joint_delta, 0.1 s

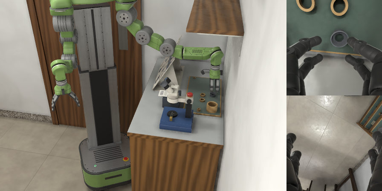R joints 14 -38 69 87 110 160 6, 372 -268 125, 0 0 -100, 0 100 0, 126, tips 18 -74 147, 18 74 147, -18 74 147, -18 -74 147. L joints 57 44 11 40 144 111 62, 406 701 80, 3 5 -100, -91 41 0, 43, tips 19 30 147, 18 -30 147, -18 -29 147, -18 29 147. Torso joints 844. Base. Camera 1943 -256 1155, -81 24 -54, 29 96 -1

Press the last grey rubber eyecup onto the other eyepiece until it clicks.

R500501500499500500500500i500500500m500500500 L509488499508505490497501t500500500i500500500m500500500r500500500 B500500500
